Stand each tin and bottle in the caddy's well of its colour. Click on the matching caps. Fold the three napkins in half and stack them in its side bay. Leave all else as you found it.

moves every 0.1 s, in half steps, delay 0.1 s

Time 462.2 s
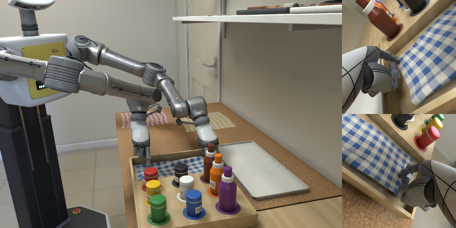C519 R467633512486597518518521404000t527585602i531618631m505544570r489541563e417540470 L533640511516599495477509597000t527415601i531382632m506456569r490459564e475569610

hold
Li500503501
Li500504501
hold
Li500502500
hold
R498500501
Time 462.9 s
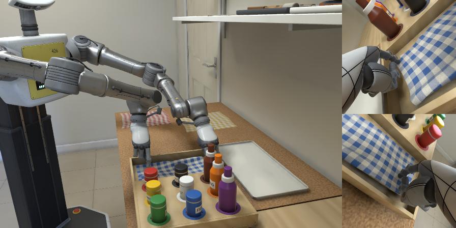C519 R467635511486597518518521404000t527585602i531618631m505544570r489541563e417541470 L533640511516599495477508597000t527415601i531381631m506456569r490459564e475569610

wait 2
R496500501
R495500506 Lm500501500
R494500508
R495500510 Li500503501
R495500510
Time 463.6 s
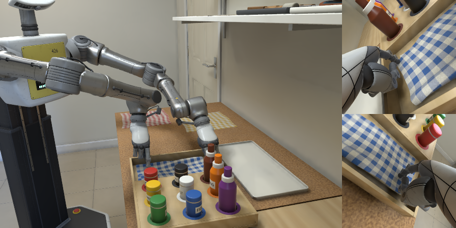C519 R466635513486597518518520404000t527585602i531619631m505544570r489541563e418541471 L533640511516599495477508597000t527415602i531381631m506457569r490459564e475569610

R495500510i500499501
R495500510
R496500507
Ri500497501
hold
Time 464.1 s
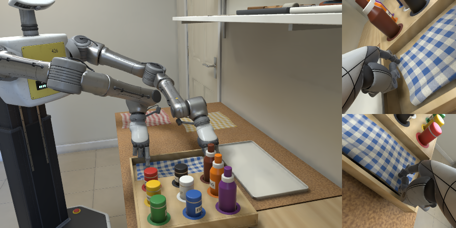C519 R466635515486597518518520404000t527585602i531620631m505544570r489541563e418542472 L533640511516599495477508597000t527415602i531381631m506457569r490459564e475569609

Ri500497501
Li500503502
R498498499500500500500i500497501
R498496499
R498492501502500501500 Li500502501
R499486496i500501500 Li500501500
R499480490502498501500
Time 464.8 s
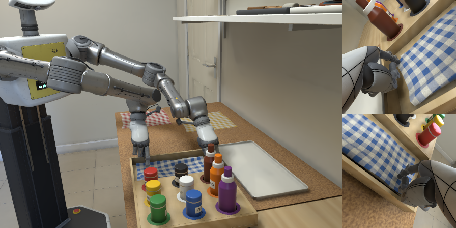C519 R466634515486597518518521404000t527585602i531617632m505544570r489541563e418541471 L533640511516599495477509597000t527415602i531381632m506457569r490459564e475569610

R499484484498500501500i500502499
R500492479494502502500 Li500503501
R501500475488504503500
R502504466487504504500
R502506458484504503500
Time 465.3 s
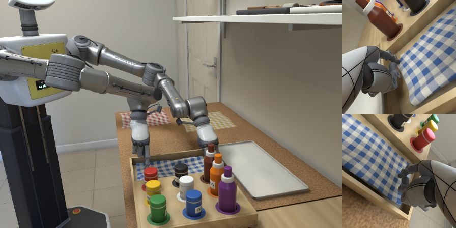C519 R466632510484598513516516403000t527585602i531619631m505544570r489541563e418539471 L533640511516599495477508597000t527415602i531381631m506457569r490459564e475569610

R504506451482504503500
R504508451480504504500
R503508455482504503500
R502508464484504503500
R502506470484504503500
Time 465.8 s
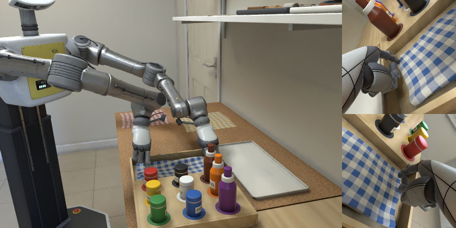C519 R467634497481598499512501401000t527585602i531619631m505544570r489541563e419539473 L533640511516599495477508597000t527415602i531381631m506457569r490459564e475569610

R502510479488502501500
R500514487
R498516494498500501500
R497514497498502501500
R498512499
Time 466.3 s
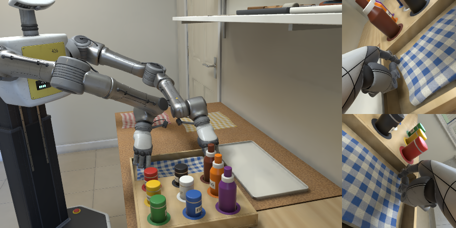C519 R468638493480598493511495401000t527585602i531619631m505544570r489541563e420542476 L533640511516599495477508597000t527415602i531381631m506457569r490459564e475569610

R498510499 Li500503500
R498506499
hold
Ri500499501 Li500503501
Ri500498501
hold
